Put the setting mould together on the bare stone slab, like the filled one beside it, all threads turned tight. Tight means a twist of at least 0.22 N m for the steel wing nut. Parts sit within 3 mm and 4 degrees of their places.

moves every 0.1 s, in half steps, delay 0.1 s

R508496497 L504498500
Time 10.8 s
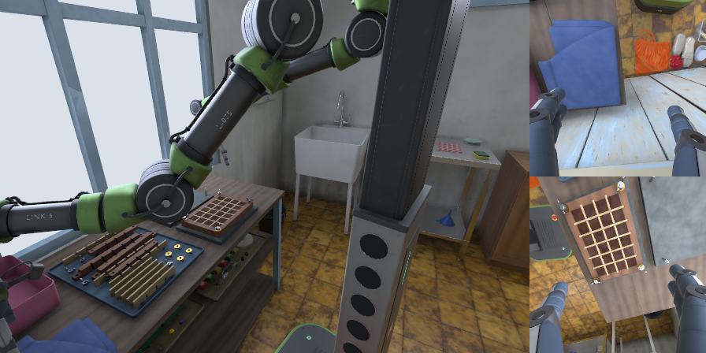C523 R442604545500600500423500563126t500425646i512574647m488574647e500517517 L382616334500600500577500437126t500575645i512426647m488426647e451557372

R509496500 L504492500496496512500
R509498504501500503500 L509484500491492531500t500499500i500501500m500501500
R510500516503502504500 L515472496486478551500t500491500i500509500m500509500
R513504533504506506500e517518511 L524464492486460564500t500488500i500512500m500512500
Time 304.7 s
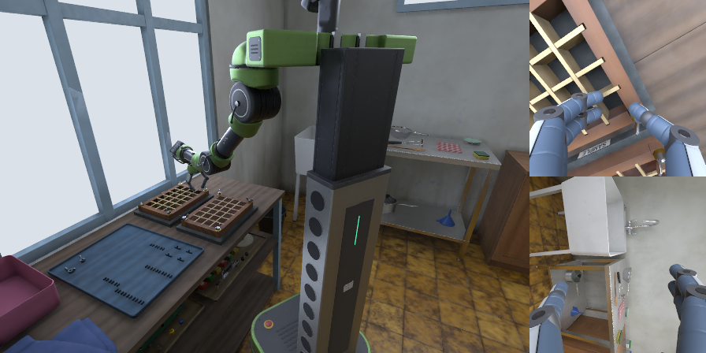C523 R626602642529528592508404526126t500425646i512574647m488574647e592621530 L407659585500600501588500547034t500524645i512473646m488473646e448594511

Lt500508502
Lt500509502
hold
Lt500509501
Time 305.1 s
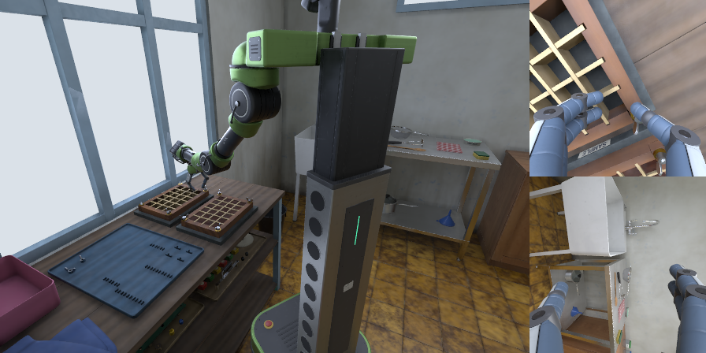C523 R626602642529528592508404526126t500425646i512574647m488574647e592621530 L407659585500600501588499547036t500526645i512473646m488473646e448594511

Lt500509501
L504496500t500509501
L504490497t500509501
L501484489506500505500
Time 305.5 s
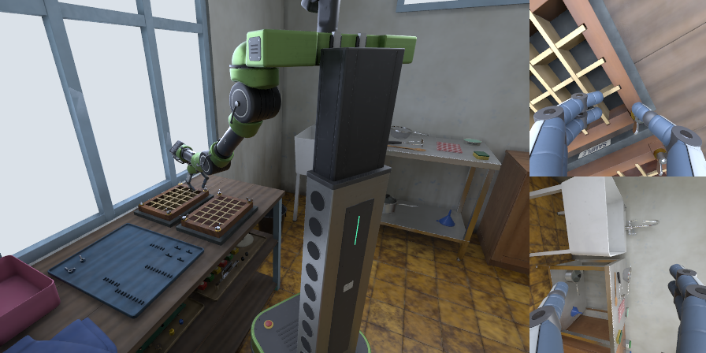C523 R626602642529528592508404527126t500425646i512574647m488574647e592621530 L407658585500600501588500547038t500528646i512473646m488473646e448594511

L501474480517502515500
L499456457527508527500t500492500i500504500m500505500
L494430426531514533500t500487499
L486412388531522542500i500504500
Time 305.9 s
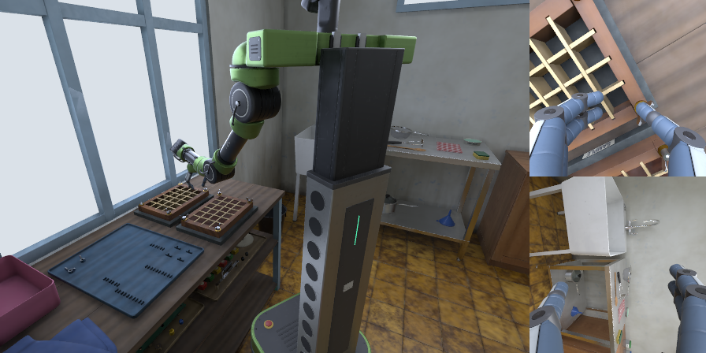C523 R627602642529528592508404527126t500425646i512574647m488574647e592621530 L406652579489598513590505544034t500527646i512475646m488476646e455605501

L478406355528526552500i500504500m500505500
L474422331524530561500t500497500i500504500m500504500
L473448320517530566500i500504500m500504500
L474472313507528568500t500498500i500501500m500501500
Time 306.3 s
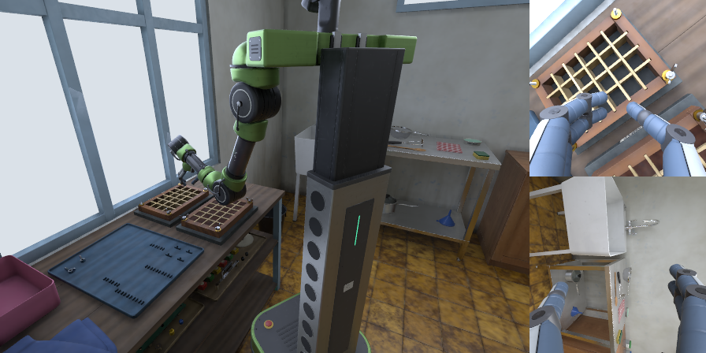C523 R627602642529528592508404526126t500425646i512574647m488574647e592621530 L401639554462587531591528532023t500520645i512480646m488480646e469617480

L472488312495526564500t500491497i500506498m500506498
L469496313482522558500t500498499i500501500m500501500
L468500315471520550500t500493498i500505499m500505499
L467502317463518544500t500505501i500499501m500499501
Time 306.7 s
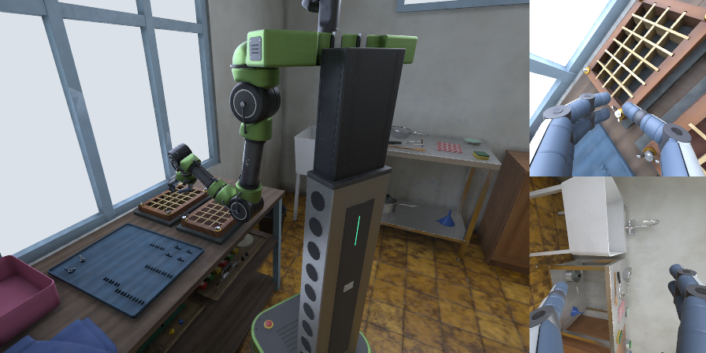C523 R627602642529528592508404526126t500425646i512574647m488574647e592621530 L396637524439572534579559517015t500515644i512483646m488483646e485622465

L467502317456516541500t500504502m500499501
L467502314452514534500
L467502314447512527500
L465500313443512516500t500501500
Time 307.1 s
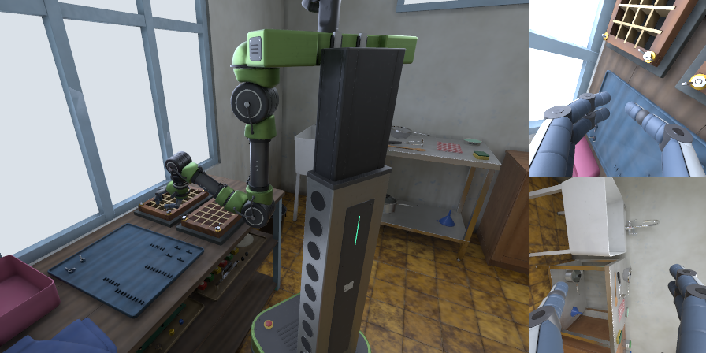C523 R627602642529528592508404527126t500425646i512574647m488574647e592621530 L390637494428565523565575493019t500519646i512482646m488483647e495622460

L464502315440512508500
L463500317439512501500
L463500317441512493500
L464500315442514487500
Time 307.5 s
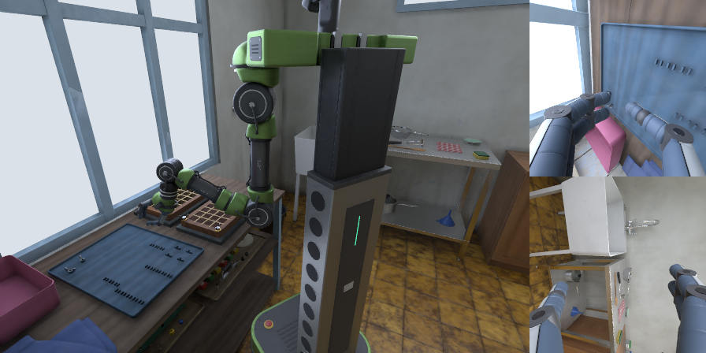C523 R627602642528528592508404527126t500425646i512574647m488574647e592621530 L384637464427568507562570464020t500519645i512482646m488482647e493622461

L462500314444514482500
L463500312448518474500
L461498312451520467500
L461498312458522459500
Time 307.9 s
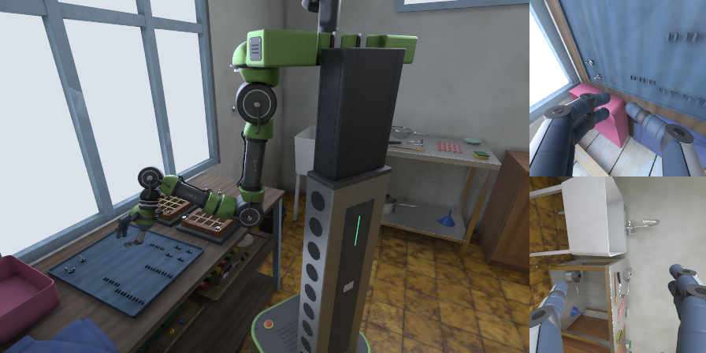C523 R627602642528528592508404527126t500425646i512574647m488574647e592621530 L378637433436576493564548439020t500519645i512482646m488482647e481621459

L460498313465524454500
L459498311472526448500
L459496311480530446500
L461500312486532446500
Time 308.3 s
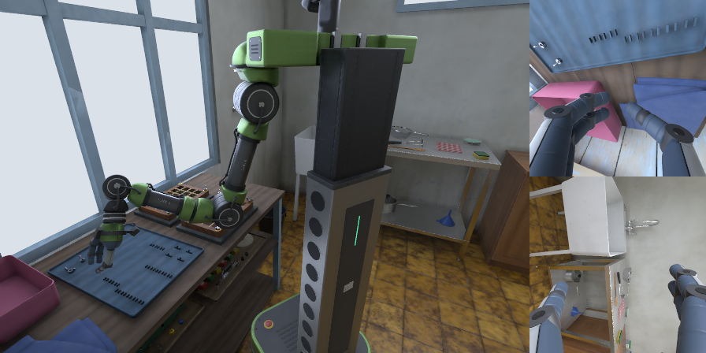C523 R626602642528528592508404526126t500425646i512574647m488574647e592621530 L372638402457590487562519424020t500519645i512482646m488482647e461616450

L462506314493534445500
L465516327501532449500
L469526346509530451500
L476528381512524457500
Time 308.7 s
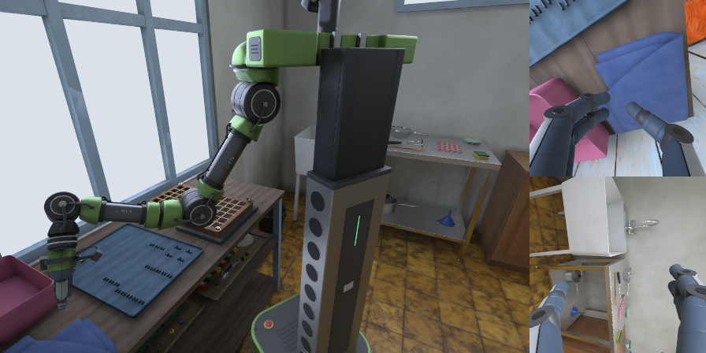C523 R626602642528528592508404526126t500425646i512574647m488574647e592621530 L367641374484598492550502413020t500519645i512482646m488482647e441602434

L482524418514516467500
L493514452511510478500
L498504477
L502500492503502495500
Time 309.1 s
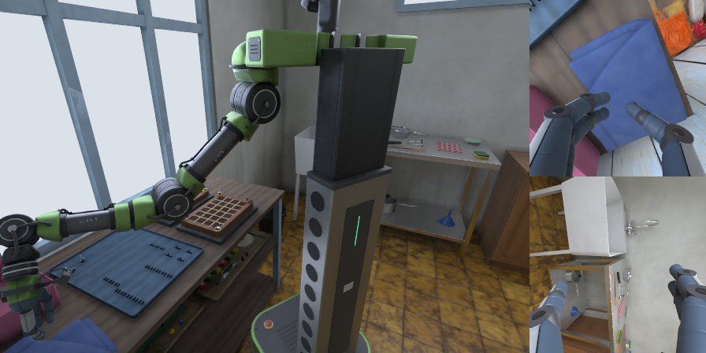C523 R626601642529528592508404526126t500425646i512574647m488574647e592621530 L365644363499600500543501410020t500519645i512482646m488482647e432589424

hold
hold
hold
B500500499
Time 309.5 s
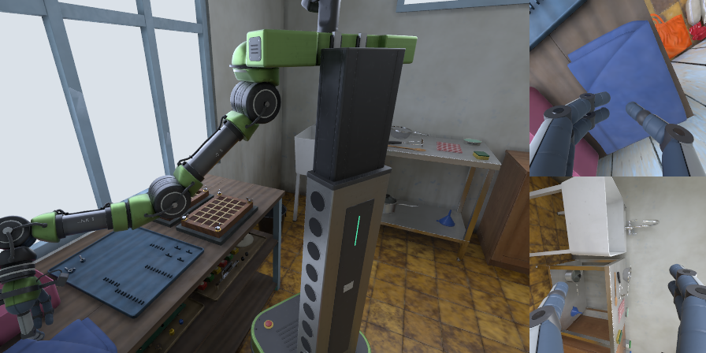C523 R626602642529528592508404526126t500425646i512574647m488574647e592621530 L365644363500600501543500410020t500519645i512482646m488482647e431588424

B498502492
B494506480
B489511465
B485515451
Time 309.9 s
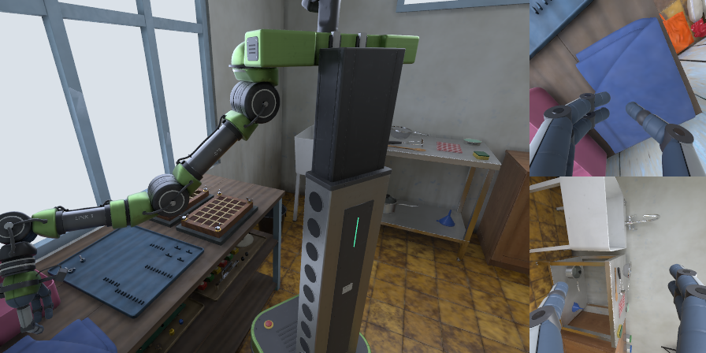C523 R635602635534528590510404526126t500425646i512574647m488574647e594621524 L358644371500600500538500408020t500519645i512482646m488482647e427588427

B483519440
B481522433
B479523429
B479523427
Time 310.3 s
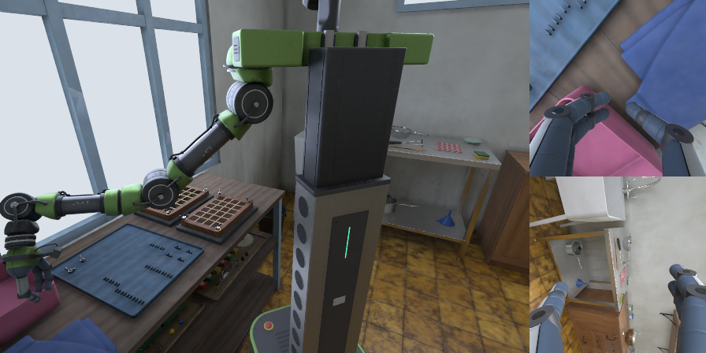C523 R661602603551528582515404524126t500425646i512574647m488574647e599621503 L338644398500600500519500402020t500519645i512482646m488482647e417588440

B480522429
B482520434
B484517443
B487514453
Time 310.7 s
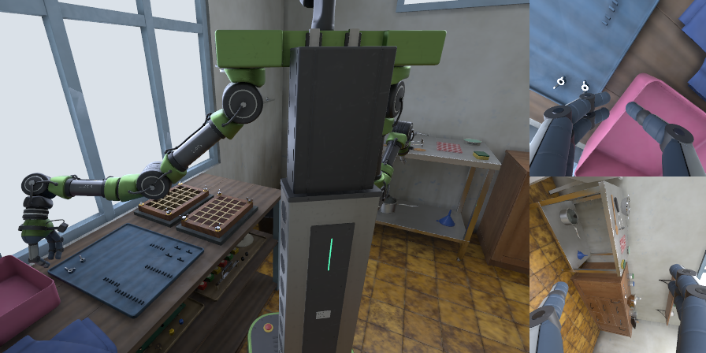C523 R681601567566528570519404520126t500425646i512574647m488574647e601621482 L324644430501600500500500400020t500519645i512482646m488482647e410588456

B490510466
B495506481
hold
hold
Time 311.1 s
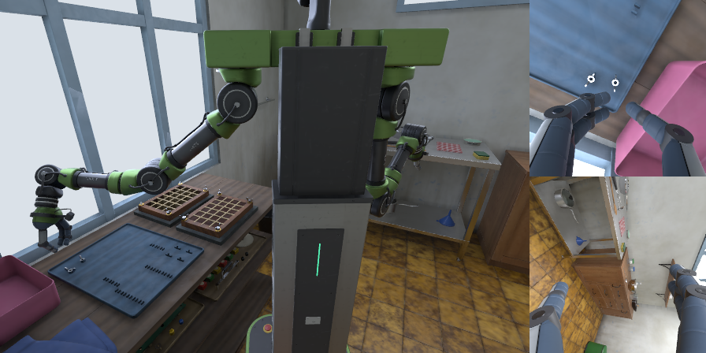C523 R686601554570528566520404519126t500425646i512574647m488574647e600621475 L320644442501600500493500400020t500519645i512482646m488482647e408588462

hold
hold
hold
hold
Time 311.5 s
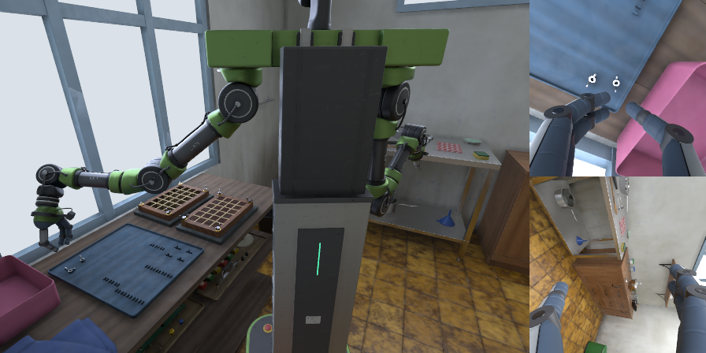C523 R686602555570528566520404519126t500425646i512574647m488574647e600621475 L321644442500600500493500400020t500519645i512482646m488482647e408588462

hold
hold
hold
R503504499 L503502499
R501514498e500514500 L501514498e500514500
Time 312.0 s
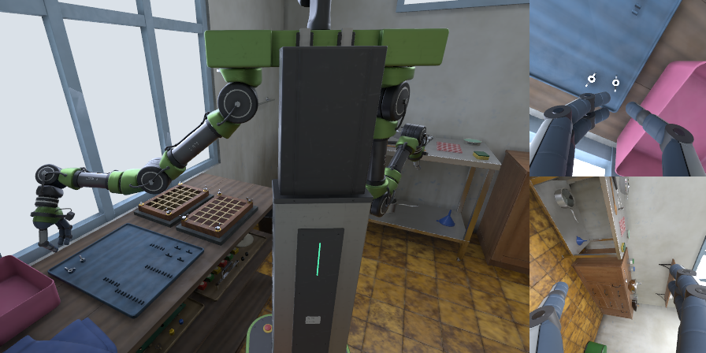C523 R686602555570528566520404519126t500425646i512574647m488574647e600621475 L320644442501600500493500400020t500519645i512482646m488482647e408588462

R501532498e500532500 L501530498e500532500
R501550498e498548499 L501548498e500548500
R503564499e495556496 L503562499e500554500
R503566499e495556496 L503562499e500554500
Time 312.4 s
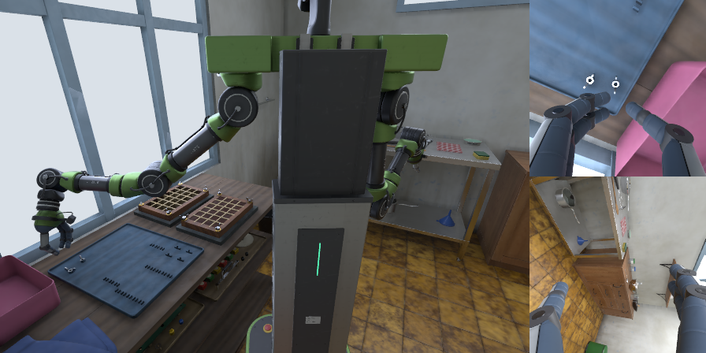C523 R685607555570528566520404519126t500425646i512574647m488574647e600627474 L320650442500600500493500400020t500519645i512482646m488482647e408595462

R504560497e497554496 L503558499e500554500
R502554496e498554499 L501552498e500552500
R502552496e500554500 L501548498e500554500
R501544498e505554504 L501540498e500554500
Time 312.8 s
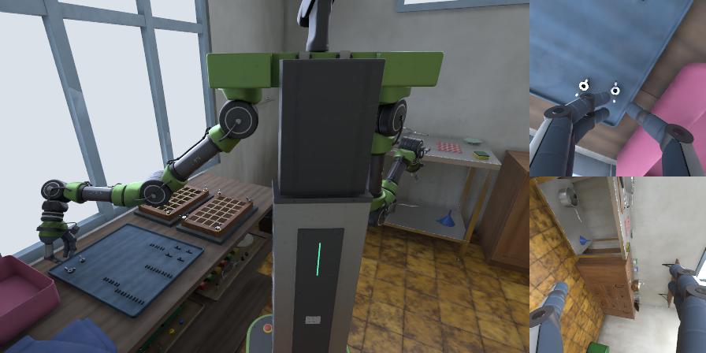C523 R686617555570528566520404519126t500425646i512574647m488574647e599636474 L320660442501600500493500400020t500519645i512482646m488482647e408604462

R503528499e506540505 L501526498e500542500
hold
R503504499 L503502499
hold
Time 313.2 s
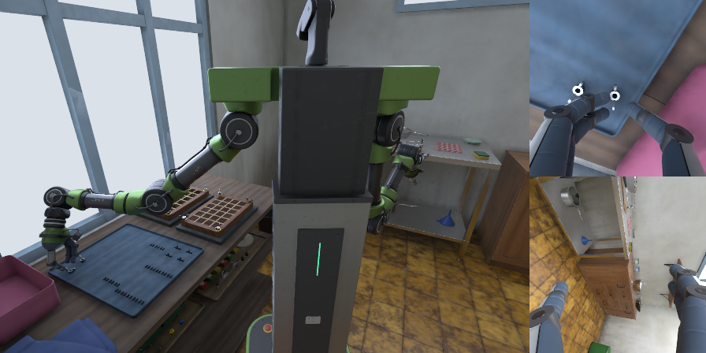C523 R686622555570528566520404519126t500425646i512574647m488574647e600641475 L320665442500600500493500400020t500519645i512482646m488482647e408609462

hold
hold
L503508499
L504514500499500502500
L504522500
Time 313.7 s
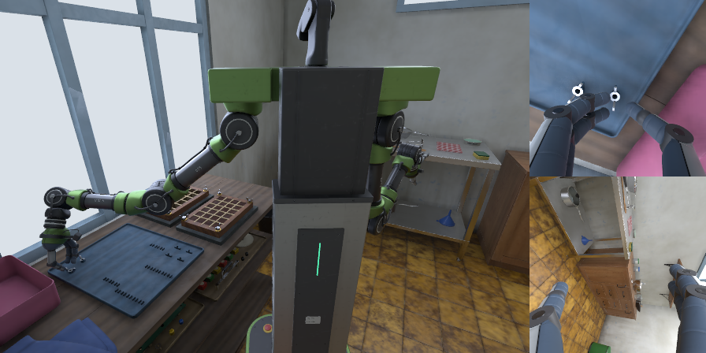C523 R686622555570528566520404519126t500425646i512574647m488574647e600641475 L320666442500600500493500400020t500519645i512482646m488482647e408609462

L504526502
L502528501
L503528499
L501520498
